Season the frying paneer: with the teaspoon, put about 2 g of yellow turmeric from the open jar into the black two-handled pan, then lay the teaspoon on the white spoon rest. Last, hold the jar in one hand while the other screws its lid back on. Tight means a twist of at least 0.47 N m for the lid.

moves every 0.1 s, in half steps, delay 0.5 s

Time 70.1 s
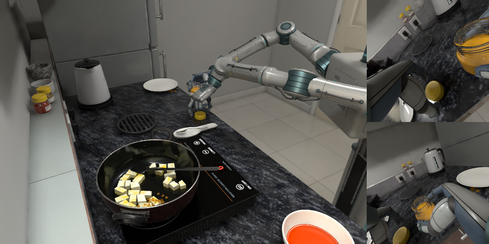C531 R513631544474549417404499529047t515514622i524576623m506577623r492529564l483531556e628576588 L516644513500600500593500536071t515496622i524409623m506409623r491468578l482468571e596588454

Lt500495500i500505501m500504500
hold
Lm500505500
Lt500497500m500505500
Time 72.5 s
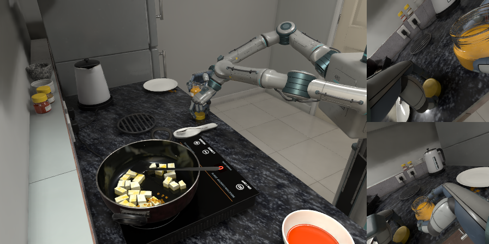C531 R513631544474549417404499529047t515514622i524576623m506577623r492529564l483531556e628576588 L516647513500600500593500536044t516482622i523422624m506423623r492471571l484470562e596590454

Rt505545481i497473493m500474490 L500496500t502461484i499514499m499529489l501499499
Rt506547480m499474490 L500488498t503459483i499515499m499530488l500499499
L504478490500494500500t503457481i499518497m500533487r500500497
L510470480500486500500i499517497
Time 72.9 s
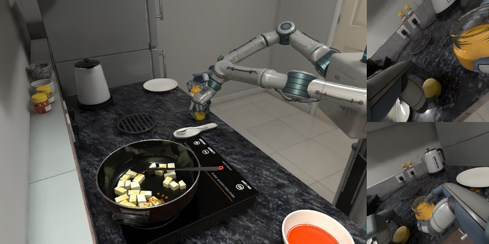C531 R513631544474549417404499529047t515514622i524576623m506577623r492529564l483531556e628576588 L516647513500600500593500536044t516482622i523422624m506423623r492472567l483470559e596590454

L515464460500474500500l501500500
L523460440500462500500t503456480i498515498
L530460417500446500500
L536464403500436498500
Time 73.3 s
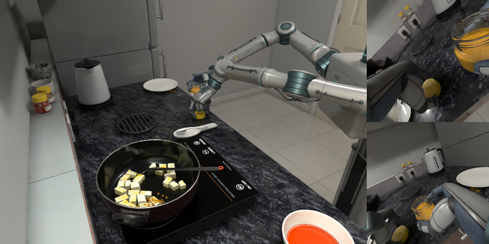C531 R513631545474549417404499529047t515515622i524576623m506577623r492529564l483531556e628576588 L516645513500600500593500536043t516481622i523423624m504424623r492471565l483469557e596589454

L540468397500430498500
L540470395498424498500e501466458
L538476397498420498500
L534482403500422498500
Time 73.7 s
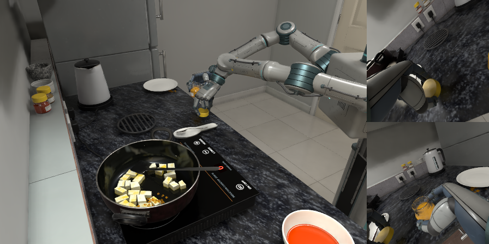C531 R513631545474549417404499529047t516515623i524576623m506577623r492529564l483531556e628576588 L520637503499600501582500557042t515481622i524424623m507424624r492471564l483469557e594581448

L532486407500422498500
L532490409500422498500
L528490417500422498500
Rt504547480m500474490 L526492425500422496500
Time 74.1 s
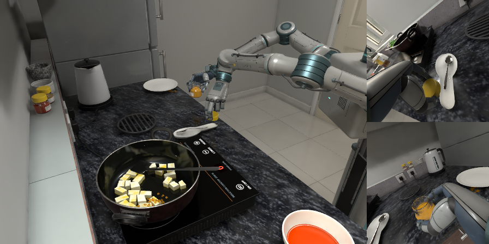C531 R513631545474549417404499529047t516515623i524576623m506577623r492529564l483531556e628576588 L528631481499600500542500591042t515481622i524424624m507423624r493471564l483469556e594571437

R502500496500498500500 L523492434498420496500e506492482
R504500488 L521490440498420498500e506486486
R507500474500496500500 L517490450500422500500e504490484
R511500460500492500500 L515490458500424500500e497504474
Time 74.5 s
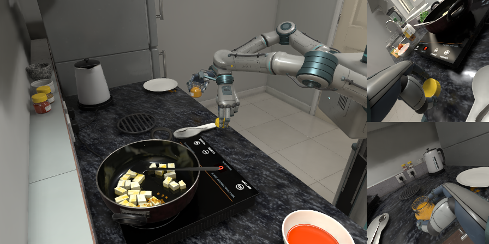C531 R513631544474549417404499529047t516515623i524576623m506577623r492529564l483531556e628576588 L536627459499600501479499598042t515481622i524424624m507423624r493471564l483469556e594567427

R515500442500490498500 L511490468500422498500
R519500430500488498500 L508492478502424498500
R520500422500486500500 L506492486500422500500
R522502420500486500500 L506490492500422500500t505457481m498533486
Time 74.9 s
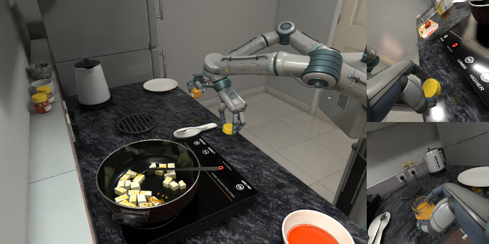C531 R514631543475549417404499528047t515515623i524576623m506577623r492529564l483531556e628576588 L540626448500600500433500574042t515481622i524424624m507423624r493471564l483469556e595565424

R522500420500488500500 L504490496500422500500
R522500422500488500500 L502490496500424500500
R522500420500486500500 L502488496502422500500
R522500422500486500500 L504486498502422500500
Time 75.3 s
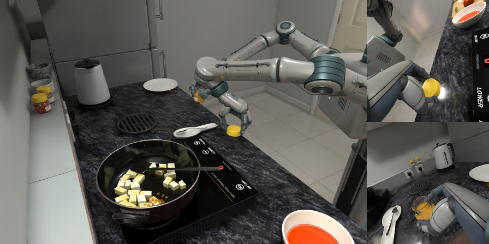C531 R518631530482549415402500521047t515515623i524576623m506577623r492529564l483531556e627575587 L542624442500600500403500525042t515481622i524424624m507423624r493471564l483469556e594567417

R522500420498486500500 L504484500500420500500
R522500420498486500500 L504484500500420500500
R522502420500486500500 L504484500500422500500
R522500422500488500500 L502486500502422500500
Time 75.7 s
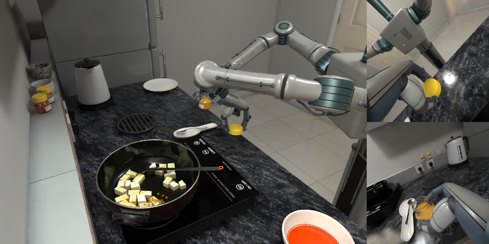C531 R523631512490550414401500511047t515515623i524576623m506577623r492529564l483531556e623575586 L542621441500600500405500469042t516481622i525424624m508424624r493471564l483469556e593575403

R522500420500488500500 L502486502502420500500
R522500422500486500500 L504486502502422500500
R522500422500486500500 L504486504500424500500
R520500422498488500500 L502488504500424500500
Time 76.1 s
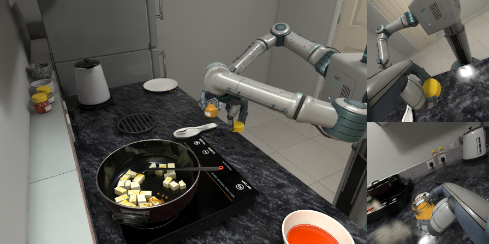C531 R527631495499549413400500501047t515515623i524576623m506577623r492529564l483531556e618576583 L543618441500600499438499421042t516481622i525424624m508424624r493471564l483469556e597584386

R522500420498488500500 L502488504502422500500
R522502420500486500500 L502488502502420500500
R522500420500486500500 L502490502502420498500
R520500426500488500500 L502494504502426498500
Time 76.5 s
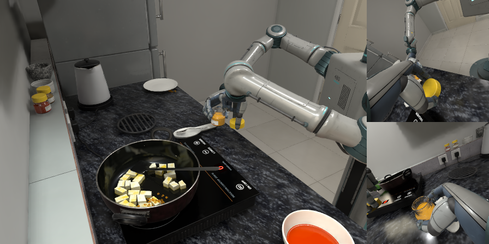C531 R533632475509550414401500489047t515515623i524576623m506577623r492529564l483531556e609577576 L544615441500600499499499400042t516481622i525424624m508424624r493471564l483469556e608591371

R515500450500492500500 L500496504500444500500
R507500472500496500500 L500500502500462500500t505456480i497516497
R504500484500498500500 L500502502500474500500e494518502
R504498484500498500500 L500500504500478500500e480550510
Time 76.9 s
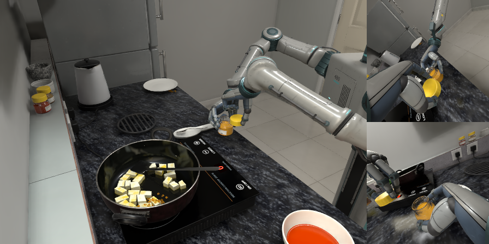C531 R537632460517549415402500481047t515515623i524576623m506577623r492529564l483531556e604578570 L544612441500600499549500413042t516481622i525424624m508424624r493471564l483469556e614591366

R504498482500496500500e498500496 L500502502500476500500e469580525
R506500484t503547480e494500488 L500502500500472500500e467586533
R506500482e494498488 L498502500500462500500e465588547
R506500484500498500500 L500502502498456500500e465578553
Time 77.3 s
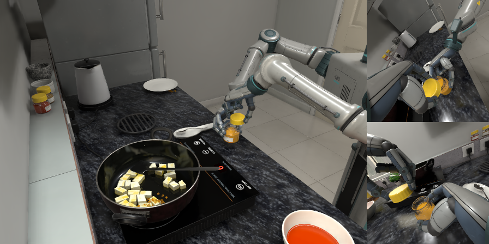C531 R541632450522549416403500475047t515515623i524576623m506577623r492529564l483531556e598579563 L544612442500600500579500438042t516481622i525424623m508424624r493471564l483469556e616591364

L502502502500464498500e475552543
R500500498 L500500502500476498500e485524526
L500500502
L500500502498498500500
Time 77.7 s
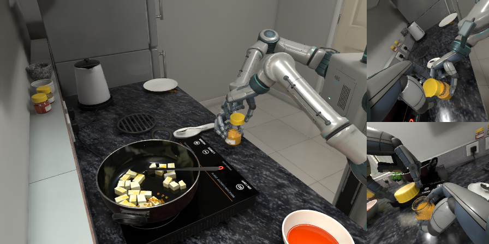C531 R541632446523549416404500473047t514515623i524576623m506577623r492529564l483531556e597579561 L544612442500600500589500454042t516481622i524424623m508424624r493471564l483469556e611604368

Rt507547480
hold
hold
R502500500500500498500 L500502500
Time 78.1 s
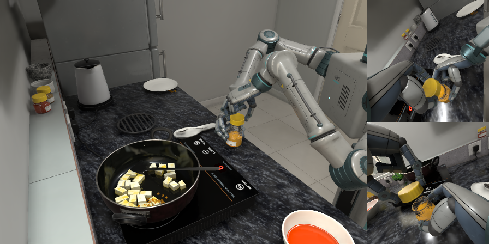C531 R542632444524549416404500472047t513515622i524576623m506577623r492529564l483531556e596579559 L544612442500600501597500476042t516481622i524424623m508424624r493471564l483469556e606616377

R502500500500500496500 L500506500500502500500
R502500500500500494500 L500508500500504500500
R500500500500500494500 L500512500500506500500
L500516502500508500500
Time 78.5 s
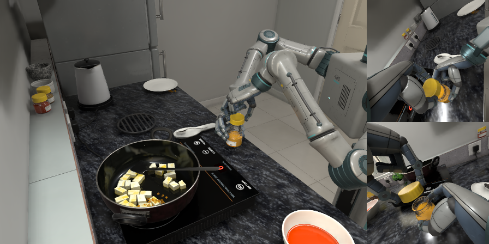C531 R542632444524549416404500473047t514515623i524576623m506577623r492529564l483531556e596579559 L544612442500600500597500476042t516481622i524424623m508424624r493471564l483469556e606616377

L500518502500510500500
L498518502500510500500
L498516500500508500500
Rt507547480 L500514500
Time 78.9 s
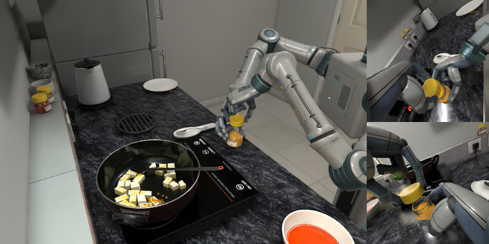C531 R542632444526548416404504473047t514515623i524576623m506577623r492529564l483531556e596577558 L543614442500600500596500473042t516481622i524424623m508424624r493471564l483469556e606617377

L500514500
L500514500
L500512500
L500512500
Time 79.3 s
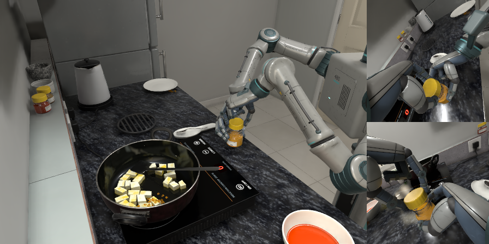C531 R542632444526548416404504473047t514515623i524576623m506577623r492529564l483531556e596577558 L543617443500600500594500467042t516481622i524424623m508424624r493471564l483469556e607620377

L500514500
L500514502
L500514502
L502512502
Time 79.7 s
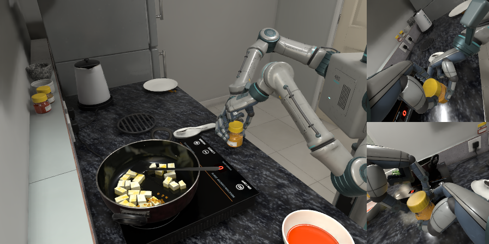C531 R542633444526548416404504473047t515515623i524576623m506577623r492529564l483531556e596577558 L543620443500600500594500466042t517481622i524424623m508424624r493471564l483469556e608622376

L502512500
hold
hold
hold
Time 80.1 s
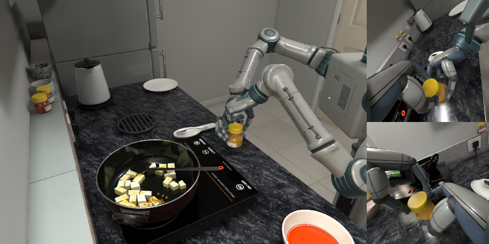C531 R542633444526548417404505473047t515515623i523576623m506577623r492529564l483531556e596577558 L543622443500600500594500466042t517482622i524424623m508424623r493471564l483469556e609623376

hold
hold
Rt509547480 L500508502502514500500t501455480i497515498
L500508504502530500500
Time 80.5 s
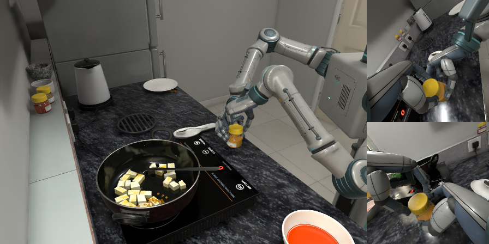C531 R542633444526549417404504473047t513515623i523576623m506577623r492529564l483531556e596577558 L543622442500600500594500467042t518482622i524424623m508425623r493471564l483469556e609623376

L500508502500546498500
L500508502500560498500e506496492
Rt504548479i498474494m500476491 L500508504502578498500e504470480
L502510506502590498500t497455480e499450476
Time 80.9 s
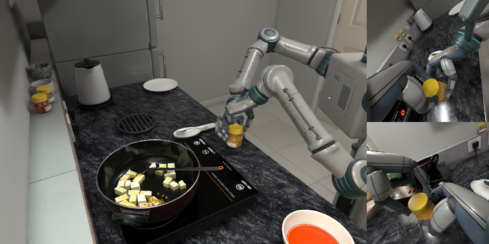C531 R542633444526549417404504473047t513515623i523576623m506577623r492529564l483531556e596577558 L543622442500600499594500466042t518482622i524424623m508425623r493471564l483469556e609623376

L502506504502596500500e490432482
L500504504502598500500e480426496
L498504502502596500500
L500502502502594500500
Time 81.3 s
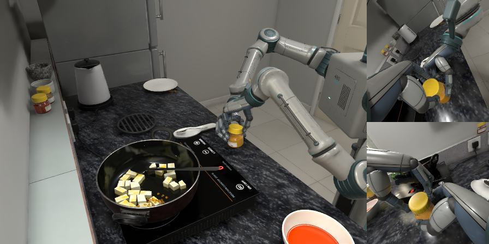C531 R543632444526548416404504473046t518514623i523575623m505575622r492529564l483531556e596577558 L543623443500600499569499428042t519482622i523424623m507425623r493471564l483469556e610621374

L500504504500596500500
L500504504500598500500t506456480i498514498m497533485
L502502506500598498500
L502502506500596498500
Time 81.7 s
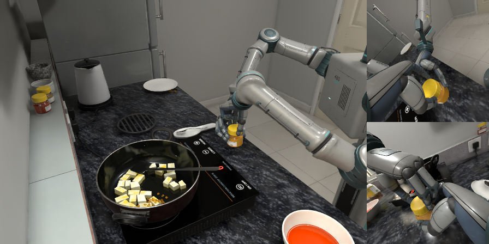C531 R542632444526548416404504473046t515514623i524575623m505576623r492529564l483531556e596577558 L543623443500600499514499401042t513482622i523425623m508424624r493471564l483469556e608609372

L502502504500594500500
L504500504500594500500
L504500504498594500500
L502500504498594502500
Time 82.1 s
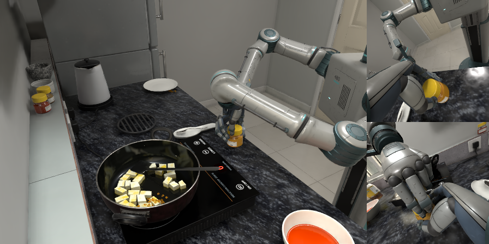C531 R542632444526548416404504473046t515514623i524575623m505576623r492529564l483531556e596577558 L543623443500600500447500415042t514482622i524425623m507424623r493471564l483469556e599599382

L502500506500594500500e508428584
L504500504500596500500t498455480m498530487e518424584
L504500502498596500500
L504502502498598500500t494456480i499515498m500530487
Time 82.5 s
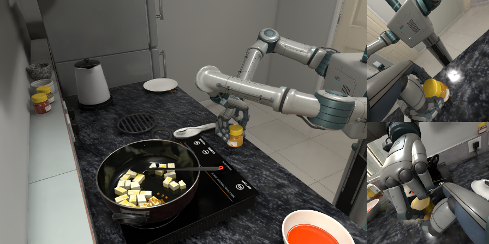C531 R542632444526548416404504472046t513514623i524574623m506577623r492529564l483531556e596577559 L543624443500600500403500477042t518483622i524425623m507425623r493471564l483469556e592579403

L504502502500600500500t492457481i500516498
L502502502500598500500
L502500502500596500500
L504500502500596500500
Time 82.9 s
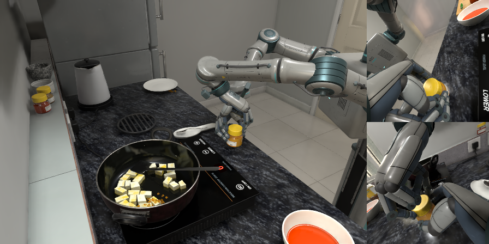C531 R542632445526548416404504473046t514514623i524574623m506576623r492529564l483531556e596577559 L543624443500600500406500535041t523481622i523424623m503427623r493471564l483469556e594567415

L504500502500596500500
L502500502500598500500
Rt510548479m500474491 L502500502500596500500t504458482i497515498m495534485
L502500500500596500500
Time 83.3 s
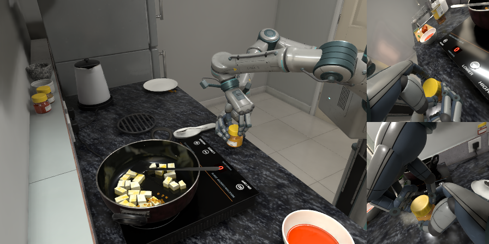C531 R542632444526548416404504472046t512514623i524574623m506577623r492529564l483531556e596577559 L543624443500600500461500592042t514481622i525424623m509423624r493471564l483469556e600557415

L502500500500598500500t506458482
L502502500500596500500t507457481
L502502502500586502500
Rm499477492 L502502502500576502500
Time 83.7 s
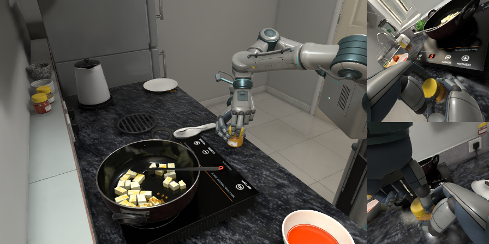C531 R543632444526548416404504472046t513514623i524574623m506576623r492529564l483531556e596577559 L543624443500600500522500598042t511481621i525424623m510423624r493471564l483469556e604553407

L502502502500558500500
Rt501549478i497476494 L502502504500544500500t490456480m495530487
L502502506500530500500t487455480m496529488
Lt485456480i499517498m497528488
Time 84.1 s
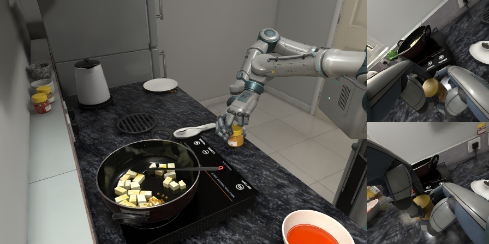C531 R542632444525548416404504473046t519513623i524574623m506575623r492529564l483531556e596578559 L543624442500600500583500556043t522482622i525423623m510425623r493471564l483469556e613554387

Lt484457480i500518497
Rt499549478 Lt483457480
hold
hold
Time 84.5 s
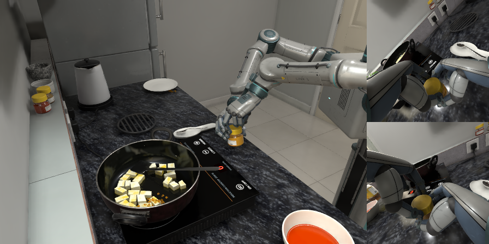C531 R542632445524548416403503474046t520513623i523574623m505574623r492529564l483531556e596578559 L543624442500600499595500530041t529481621i523422623m507427622r493471564l483469556e616557380

hold
Rt498549478i498477494m501478492
L504502504
Lt488459482i500516498m499526489
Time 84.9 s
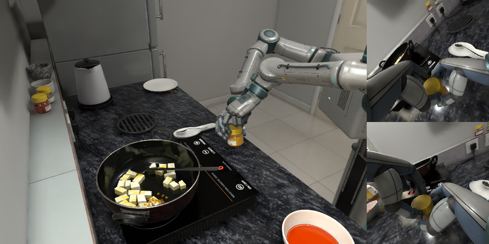C531 R542632445524548416403503475046t519513623i523574623m505574623r492529564l483531556e596578560 L543624442501600500596500529041t528480621i523422623m506427623r493471564l483469556e616557379

L504502504500504502500t495482496i501507500m500512497
L502502504500498502500t500501500i500499500m501499500r500501500
Rt499549479 L502502504502488500500t500503500i500498500m502497500r500500501
L502500504502480500500t498505500i500496500m501495500r500499500
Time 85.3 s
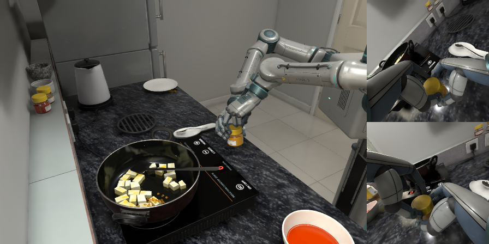C531 R542632445524548416403503475046t519513623i523574623m505574623r492529564l483531556e596578560 L543624442501600500596500529041t528480621i523422623m506427623r493471564l483469556e616557379

Rm501475491 L500500502500480500500t493514500i501488499m501486500r500500503l500500502
L500500502500484500500t489517500i501483498m502480500r499501505l499500508
Lt489511500i502485497m501485500r499499508l499500506
Rt511546480i497476494m499472490 L500500500500498500500i501496499m501494500l499499509
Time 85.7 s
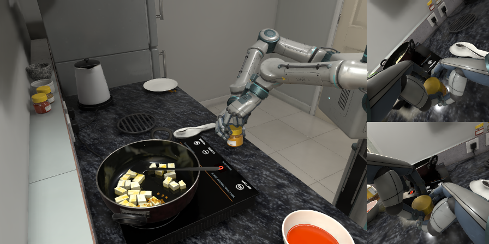C531 R542632445525548416404504474046t514514623i523574623m505576623r492529564l483531556e596577559 L543624442500600500594500534044t531482621i522419623m505426622r493472565l483469557e616557380

L500496500t495499500i500505501m500501500r500499504
Rt513546480 L500490500r500499503l500499503
L502478500i500504501r500499503l501499502
Rt513547479 L502468498l501499502
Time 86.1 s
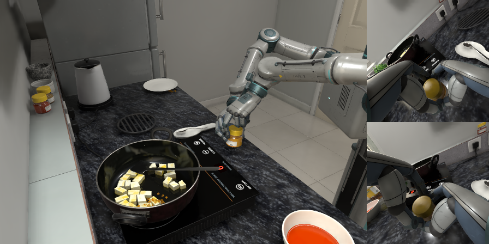C531 R542632444526548416404504473046t506515622i524574623m507578623r492529564l483531556e596577558 L543624443500600500589500545072t522496622i523406622m506410623r492472569l482470561e615555383

L504454490r499499502
L506444482r499499502l500499502
L511440470l500500502
Rt509547479i495474494m498473490 L515440456l500500502
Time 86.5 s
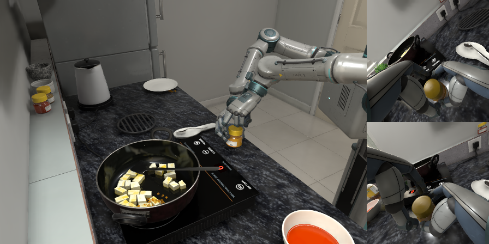C531 R542632444526548416404504472046t509515622i525574623m507578623r492529564l483531556e596577558 L543623443500600500589500545073t516496622i523408622m506409623r492470575l482469567e615555383

L515444452
L515454456
L511466468
L506478480
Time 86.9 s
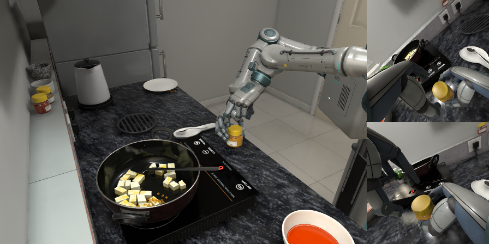C531 R542632444526548416404504472046t514515623i525575623m507578623r492529564l483531556e596577558 L545611439500600500589500545072t515496622i524409622m506409623r491469578l482468569e621551381

Rt503546479i498472493 L502488490
hold
hold
R494494502500502500500t502546479
